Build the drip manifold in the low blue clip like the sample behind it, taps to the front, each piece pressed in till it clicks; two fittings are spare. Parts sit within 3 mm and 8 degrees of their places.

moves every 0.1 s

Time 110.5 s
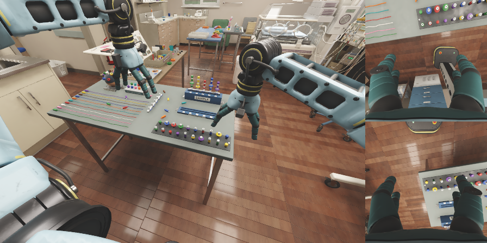C542 R544580331500600500410500544112t519434631i519566631m481566631r481434631e584540268 L458560358500600500590500456112t519566631i519434631m481434631r481566631e413510296 E526542

R501499498 L500499498
E490505
E465517
E432534
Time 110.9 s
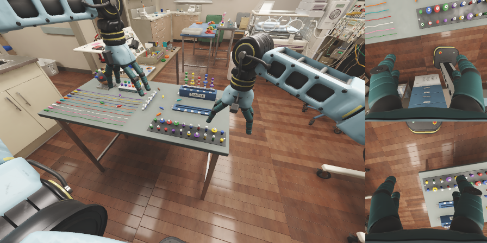C544 R536579335500600500407500537112t519434631i519566631m481566631r481434631e581539274 L449559355500600500593500463112t519566631i519434631m481434631r481566631e408509290 E522544

R500500499 E402548
E388555
E394552
E420540
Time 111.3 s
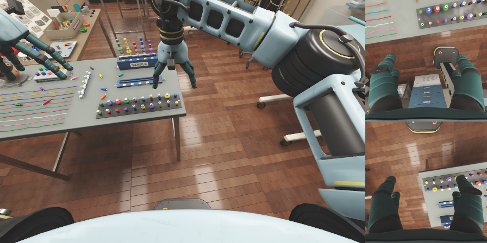C557 R488575343500600500400500494112t519434631i519566631m481566631r481434631e554535307 L400555324500600500600500506112t519566631i519434631m481434631r481566631e391505248 E496557

hold
hold
hold
hold
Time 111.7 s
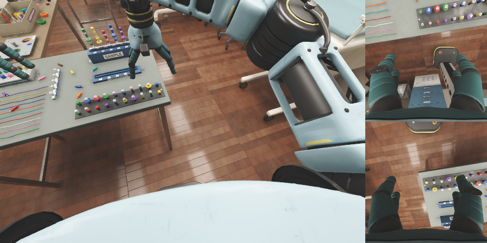C560 R476574342500600500401500483112t519434631i519566631m481566631r481434631e546534314 L391554314500600500599500517112t519566631i519434631m481434631r481566631e390504237 E490560

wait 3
R502497499 L502498499
R502492499e499493500 L502492499e501492502
R502483499e499484500 L502483499e501484502
R501474499e499476500 L501473499e501476502
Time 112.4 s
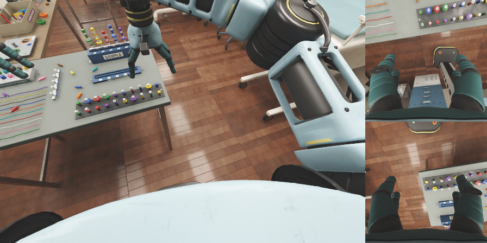C560 R476574342500600500401500483112t519434631i519566631m481566631r481434631e546534313 L391554314500600500599500517112t519566631i519434631m481434631r481566631e390504237 E490560

R501467498e498471499 L501466499e501472503
R501467498e498470499 L501466499e501471503
R501468499e498471499 L502468499e501471503
R502471499e499472500 L502471499e501471502
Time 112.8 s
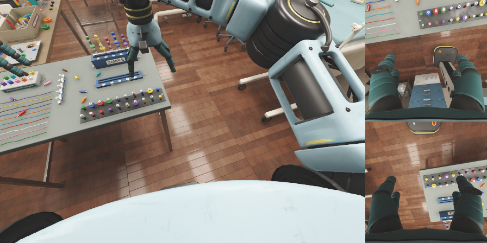C560 R476572342500600500401500483112t519434631i519566631m481566631r481434631e545533313 L391552314500600500599500517112t519566631i519434631m481434631r481566631e391504237 E490560

R502474499e499474500 L502474499e500472502
R502481499e500478501 L501480499e499475501
hold
R501495499
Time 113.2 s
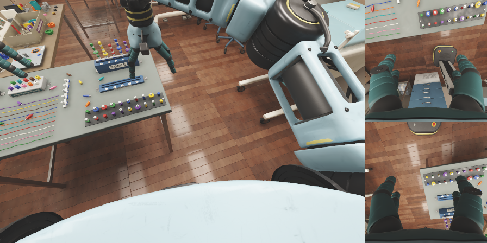C560 R476574342500600500401500483112t519434631i519566631m481566631r481434631e546534314 L391554314500600500599500517112t519566631i519434631m481434631r481566631e390504237 E490560

hold
hold
hold
L502499498
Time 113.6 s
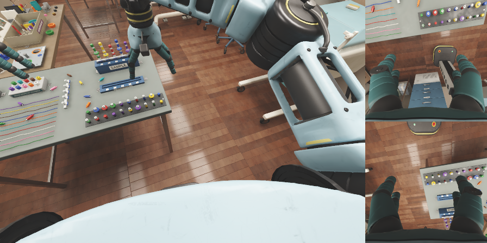C560 R476574342500600500401500483112t519434631i519566631m481566631r481434631e546534314 L391554314500600500599500517112t519566631i519434631m481434631r481566631e390504237 E490560

hold
B502503500
B507508500
B513516499
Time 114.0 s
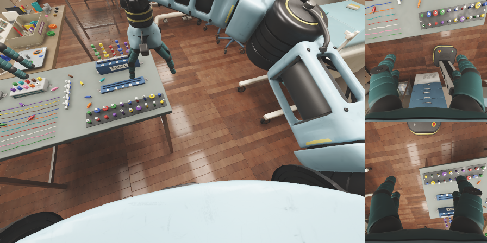C560 R475574342500600500401500483112t519434631i519566631m481566631r481434631e545534314 L390553314500600500599500517112t519566631i519434631m481434631r481566631e390504237 E490560

B519523499
B524530499
B529535499
B534541498
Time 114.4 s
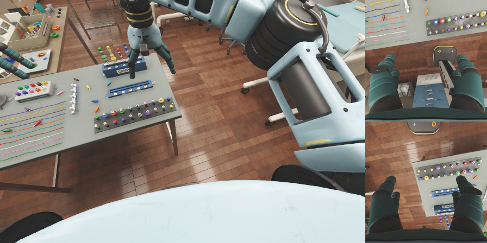C560 R475574342500600500401500483112t519434631i519566631m481566631r481434631e547534312 L390554314500600500599500517112t519566631i519434631m481434631r481566631e392504236 E490560

B538545498
B541549498
B543552498
B544554498
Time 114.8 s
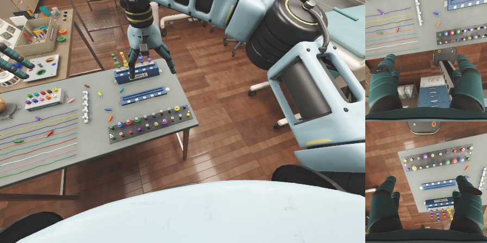C560 R475574342500600500401500483112t519434631i519566631m481566631r481434631e548534312 L390554314500600500599500517112t519566631i519434631m481434631r481566631e393504235 E490560

B545555498
B545555498
B545555497
B543553498
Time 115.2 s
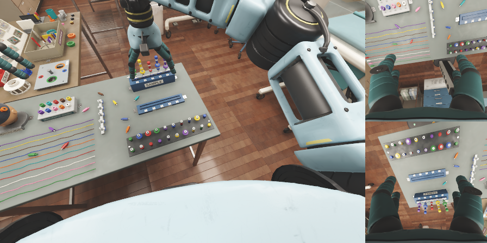C560 R476574342500600500401500483112t519434631i519566631m481566631r481434631e549534312 L391554314500600500599500517112t519566631i519434631m481434631r481566631e394504235 E490560

B541550498
B538546498
L503498498 B534541498
B530536499
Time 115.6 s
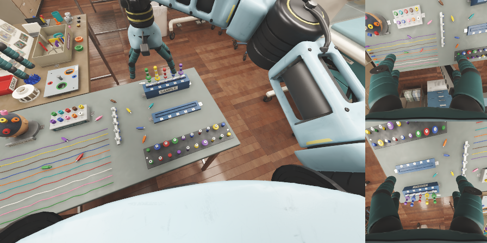C560 R476574342500600500401500483112t519434631i519566631m481566631r481434631e549534312 L391554313500600500599500517112t519566631i519434631m481434631r481566631e393504235 E490560

B525530499
B520524499
B514517499
B508510499
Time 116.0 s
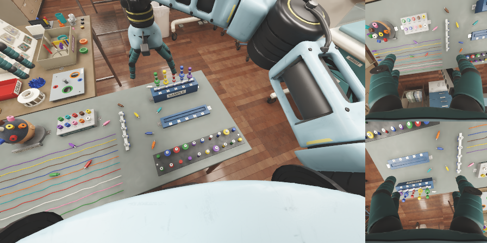C560 R476574341500600500401500483112t519434631i519566631m481566631r481434631e548534313 L391554313500600500599500517112t519566631i519434631m481434631r481566631e392504236 E490560

hold
hold
hold
hold
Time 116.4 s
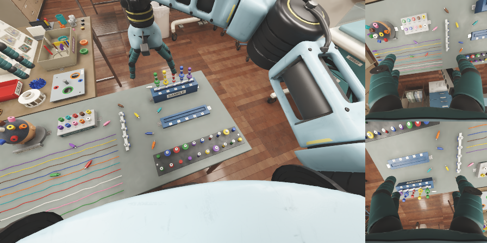C560 R476574342500600500401500483112t519434631i519566631m481566631r481434631e545534314 L391553314500600500599500517112t519566631i519434631m481434631r481566631e390504237 E490560

hold
hold
L499499498500499500500
L496498492501496499500
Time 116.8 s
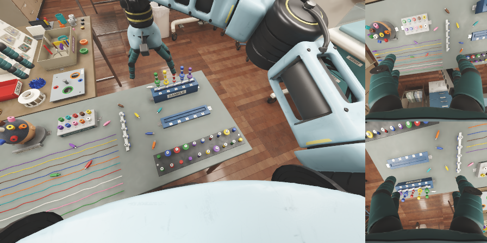C560 R476574342500600500401500483112t519434631i519566631m481566631r481434631e546534313 L390554314500600500598500517112t519566631i519434631m481434631r481566631e391504237 E490560

L488499485502491497500
L478503477502485495500
L470509470502479492500
L469516464501475488500
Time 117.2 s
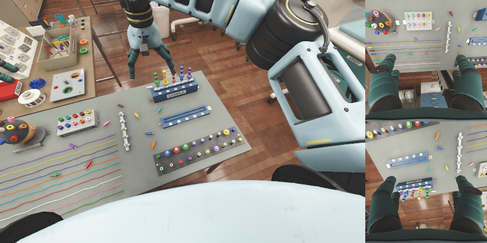C560 R475574342500600500401500483112t519434631i519566631m481566631r481434631e545534314 L383555307506600503594493534112t519566631i519434631m481434631r481566631e386508230 E490560

L474525462501473485500
L483536465499473481500e474554467
L497547473497476479500e475564475
L513556485495480479500e477572489
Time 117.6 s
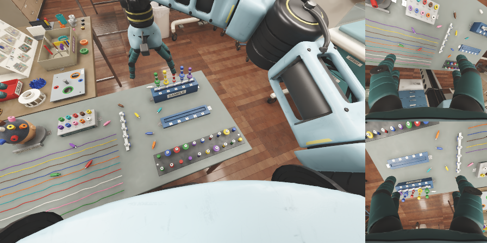C560 R476574342500600500401500483112t519434631i519566631m481566631r481434631e546534314 L377567297526596508576475559112t519566631i519434631m481434631r481566631e378524219 E490560

L528563500493487481500e481575505
L543566515492495486500e486576522
Re497500500 L556566528492503493500e492571541
L566560537494510501500e499563556
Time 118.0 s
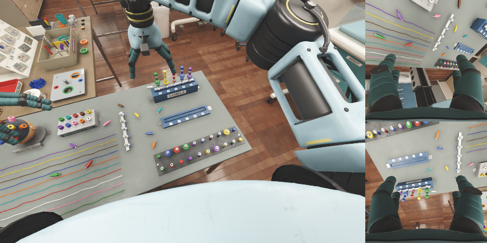C560 R476574342500600500401500483112t519434631i519566631m481566631r481434631e546534314 L390589301540592501568469567112t519566631i519434631m481434631r481566631e373547223 E490560

L573548544497516508500e506546567
L576535544500519514500e512529572
L572523541503520519500e516513570
L565514536505519521500e519502565
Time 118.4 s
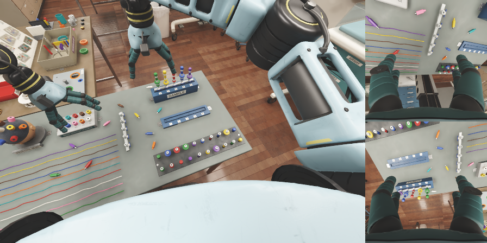C560 R476574342500600500401500483112t519434631i519566631m481566631r481434631e546534313 L413601315526596493584482552112t519566631i519434631m481434631r481566631e376560243 E490560

L554506530507517521500e520493557
L543501524508515519500e518489545
L532498518507512516500e516489535
L521498512506508512500e511490523
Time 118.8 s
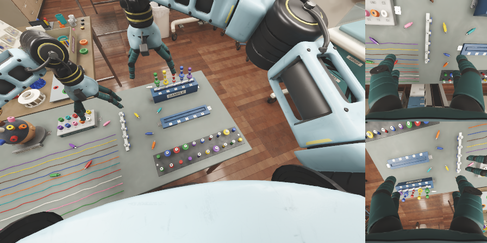C560 R475574342500600500401500483112t519434631i519566631m481566631r481434631e545534313 L426602323504600498593497536112t519566631i519434631m481434631r481566631e381557260 E490560

L512498506
L506499502
hold
hold
hold
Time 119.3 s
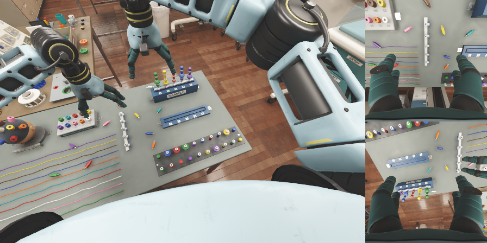C560 R475574342500600500401500483112t519434631i519566631m481566631r481434631e545534313 L428602324500600500594500534112t519566631i519434631m481434631r481566631e383555263 E490560

hold
hold
hold
L502498498
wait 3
R503499498500499500500t500501500i500499500m500499500r500501500 L502501499t500499500i500501500m500501500r500499500
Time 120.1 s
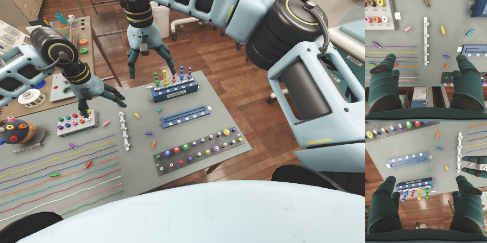C560 R475574342500600500401500483112t519434631i519566631m481566631r481434631e545534313 L428601324500600500594500534112t519566631i519434631m481434631r481566631e383555263 E490560

R510499495501495500500t500512500i500488500m500488500r500512500 L502510499t500488500i500512500m500512500r500488500
R518500491502489501500 L502522499m500512500
R526501487504483501500t500511499i500489499m500489499r500511499 L502540499t500489500i500511500m500511500r500489500
R530502485504479502500t500511499i500490499m500490499r500510499 L502554499t500489500i500511500m500511500r500489500
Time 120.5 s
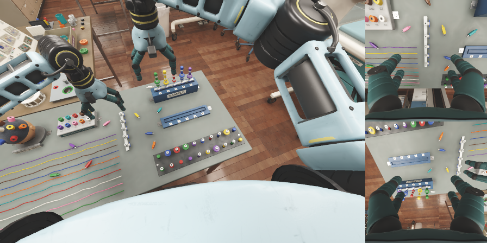C560 R480574340499600502404500474092t519446631i519554631m481554631r481446631e552535314 L428607324500600500594500534092t519554631i519445631m481445631r481555631e383557263 E490560

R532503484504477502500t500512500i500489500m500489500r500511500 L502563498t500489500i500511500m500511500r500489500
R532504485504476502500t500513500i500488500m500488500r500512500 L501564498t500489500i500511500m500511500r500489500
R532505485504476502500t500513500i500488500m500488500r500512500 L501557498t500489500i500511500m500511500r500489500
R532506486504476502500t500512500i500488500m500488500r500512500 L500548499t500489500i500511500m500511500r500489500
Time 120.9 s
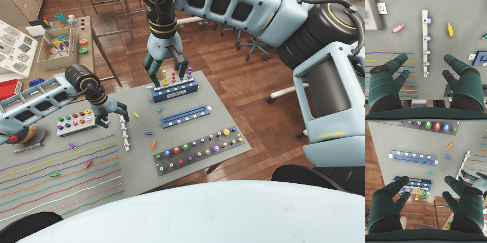C560 R489575335495600507414500450063t519462631i519541631m481541631r481459631e565536315 L428627324500600499594500534066t519540631i519458631m481458632r481542631e384564262 E490560

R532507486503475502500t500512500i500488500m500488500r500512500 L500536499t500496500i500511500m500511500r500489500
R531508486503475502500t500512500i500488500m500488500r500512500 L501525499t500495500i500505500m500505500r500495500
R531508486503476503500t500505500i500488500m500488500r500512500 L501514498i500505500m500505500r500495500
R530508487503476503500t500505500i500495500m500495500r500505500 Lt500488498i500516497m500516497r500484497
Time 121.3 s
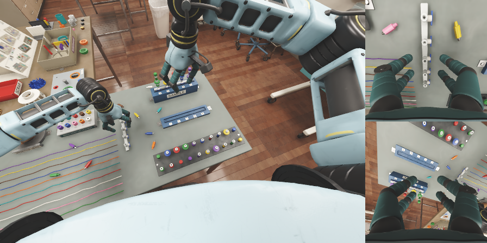C560 R499578331490599509431500428036t519476631i519527631m481527631r481473631e578540312 L428637324500600500594500534050t519533632i519467632m481467632r481533632e385568262 E490560

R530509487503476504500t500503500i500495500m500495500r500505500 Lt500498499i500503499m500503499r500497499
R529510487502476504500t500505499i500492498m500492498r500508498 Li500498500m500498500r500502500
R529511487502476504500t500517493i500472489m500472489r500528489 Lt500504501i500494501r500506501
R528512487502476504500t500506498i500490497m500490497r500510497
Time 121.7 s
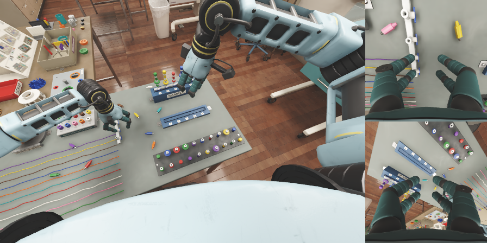C560 R508581327483598509452500412016t519484629i519515629m481515629r481485629e590544308 L428638324500600500594500534044t519530631i519470631m481470631r481530631e385568262 E490560

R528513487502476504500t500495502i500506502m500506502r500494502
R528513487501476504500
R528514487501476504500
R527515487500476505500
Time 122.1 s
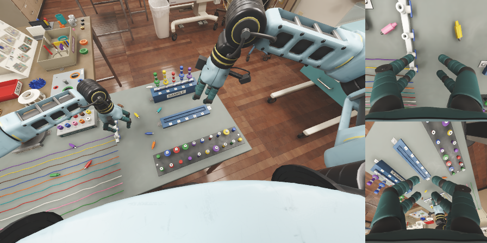C560 R517585324476597506478500403024t519479631i519520630m481520630r481480630e602548300 L428638324500600500594500534046t519531631i519469631m481469631r481531631e385568262 E490560

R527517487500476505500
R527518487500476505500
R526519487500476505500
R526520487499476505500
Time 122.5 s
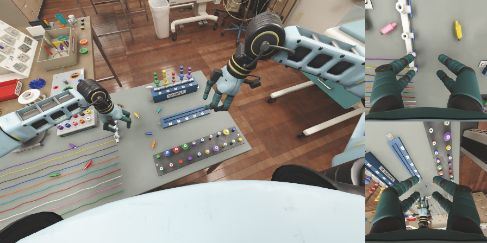C560 R525591320470595499504500400026t519479631i519521631m481521631r481479631e611551290 L428638324500600500594500534046t519531631i519469631m481469631r481531631e385568262 E490560

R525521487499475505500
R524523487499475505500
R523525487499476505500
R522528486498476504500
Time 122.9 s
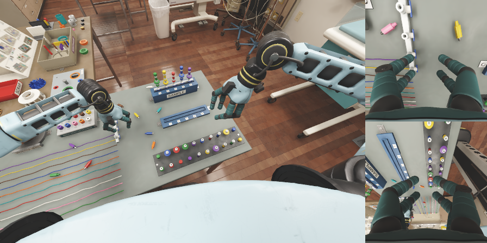C560 R533599316466593489532500405026t519479631i519521631m481521631r481479631e617552282 L428638324500600500594500534046t519531631i519469631m481469631r481531631e385568262 E490560

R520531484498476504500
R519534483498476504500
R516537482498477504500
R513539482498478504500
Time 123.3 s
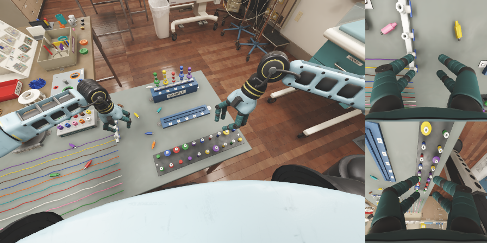C560 R539609310466591477555500417026t519479631i519521631m481521631r481479631e619554277 L428638324500600500594500534046t519531631i519469631m481469631r481531631e385568262 E490560

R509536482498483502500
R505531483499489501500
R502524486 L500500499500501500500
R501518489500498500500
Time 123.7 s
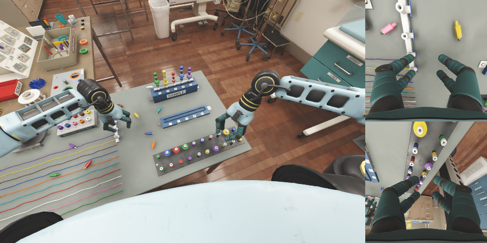C560 R541620305468590471568500426026t519479631i519521631m481521631r481479631e619556276 L428638324500600500594500534046t519531631i519469631m481469631r481531631e385568262 E490560

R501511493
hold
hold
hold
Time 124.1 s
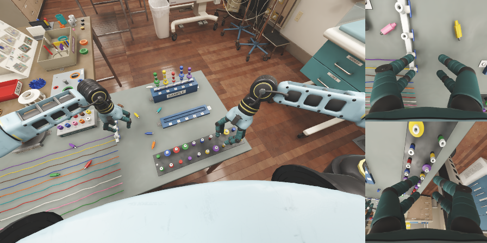C560 R542623304468590470568500427026t519479631i519521631m481521631r481479631e619556276 L428638324500600500594500533046t519531631i519469631m481469631r481531631e385568263 E490560

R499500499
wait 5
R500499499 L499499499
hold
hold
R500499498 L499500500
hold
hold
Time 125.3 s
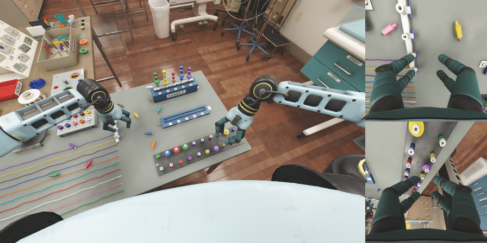C560 R541623304468590470568500427026t519479631i519521631m481521631r481479631e619556276 L428638324500600500594500533046t519531631i519469631m481469631r481531631e385568263 E490560

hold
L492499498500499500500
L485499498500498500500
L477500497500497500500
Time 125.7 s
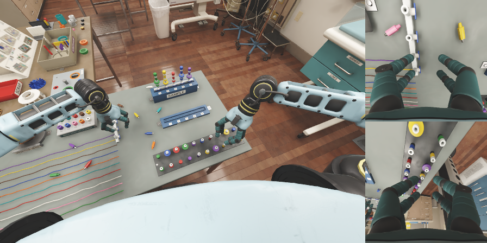C560 R541623303468590470568500427026t519479631i519521631m481521631r481479631e619556276 L425638324500600500594500534046t519531631i519469631m481469631r481531631e384568262 E490560

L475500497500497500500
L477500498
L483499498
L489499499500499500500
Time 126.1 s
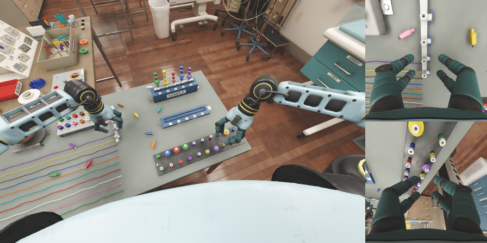C560 R541623304468590470568500427026t519479631i519521631m481521631r481479631e620556276 L418638324500600500593500536046t519531631i519469631m481469631r481531631e382567258 E490560

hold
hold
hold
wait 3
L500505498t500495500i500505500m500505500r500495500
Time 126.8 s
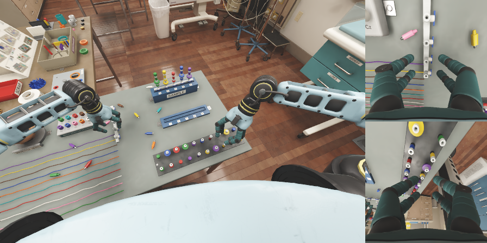C560 R541623304468590470568500427026t519479631i519521631m481521631r481479631e619556276 L417638324500600500593500537045t519531631i519469631m481469631r481531631e382567258 E490560

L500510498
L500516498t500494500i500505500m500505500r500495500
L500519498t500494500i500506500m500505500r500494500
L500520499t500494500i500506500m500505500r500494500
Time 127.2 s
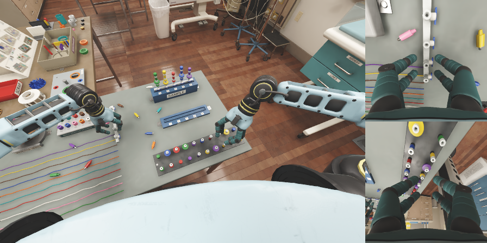C560 R541623304468590470568500427026t519479631i519521631m481521631r481479631e619556276 L417643323500600499593500537031t519523631i519476631m481475631r481524631e382568258 E490560

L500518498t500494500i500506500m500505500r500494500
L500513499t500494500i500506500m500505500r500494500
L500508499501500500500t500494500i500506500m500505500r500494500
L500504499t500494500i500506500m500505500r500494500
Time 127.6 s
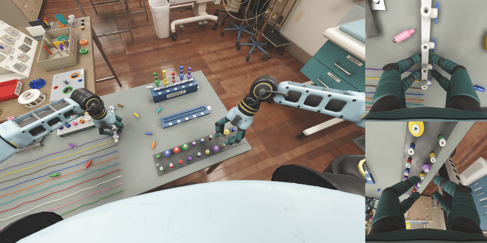C560 R541623303468590470568500427026t519479631i519521631m481521631r481479631e619556276 L417647323500600500593500537017t519515631i519483631m481481631r481517631e383570259 E490560

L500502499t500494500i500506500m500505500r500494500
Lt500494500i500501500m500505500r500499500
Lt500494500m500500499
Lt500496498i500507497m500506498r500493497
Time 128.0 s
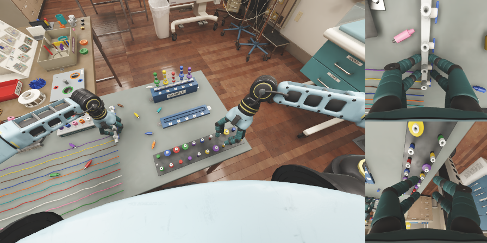C560 R541623304468590470568500427026t519479631i519521631m481521631r481479631e619556276 L417648323500600500593500537011t519510632i519483632m481482631r481516632e383570259 E490560

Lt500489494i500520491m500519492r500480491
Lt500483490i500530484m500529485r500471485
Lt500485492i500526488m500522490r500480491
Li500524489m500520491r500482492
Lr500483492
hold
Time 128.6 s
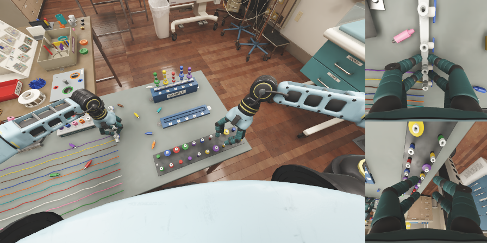C560 R541623304468590470568500427026t519479631i519521631m481521631r481479631e619556276 L417648323500600500593500537008t519510630i519486631m481486630r481511630e383570258 E490560

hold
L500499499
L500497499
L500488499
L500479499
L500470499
